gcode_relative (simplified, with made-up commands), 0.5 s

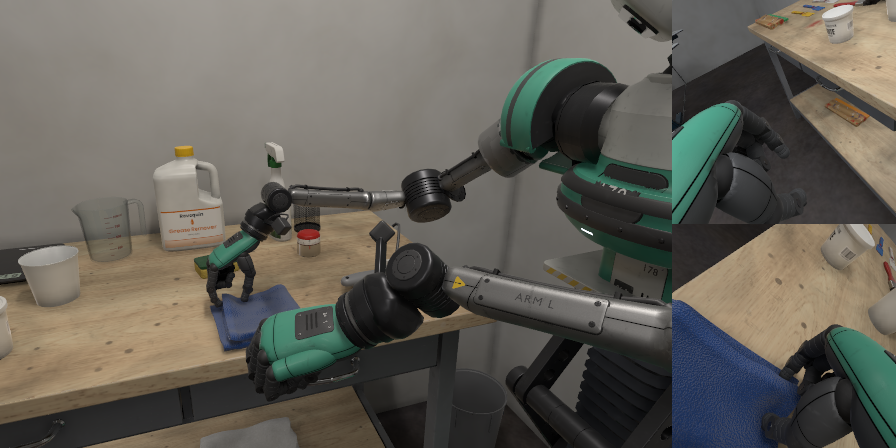R 576 -400 34, 1 1 -100, 100 8 1, 21, tips 15 22 124, 15 73 125, 6 44 74, -10 39 63, -22 39 58. L 551 -15 126, 14 -35 -92, -96 17 -21, 20, tips 15 -22 124, 15 -71 126, 6 -44 74, -10 -40 66, -22 -39 60. Camera 624 416 469, -30 -90 -33, -95 31 -1

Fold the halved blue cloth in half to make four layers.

T1 G91 G1 X-1.2 Y-0.1 Z21.0 A0.0 B0.0 C0.0 S25.2
T1 M100 (ring) 0.1 1.1 2.2
T1 M100 (little) 0.3 0.1 1.2
T2 G91 G1 X0.0 Y0.1 Z0.0
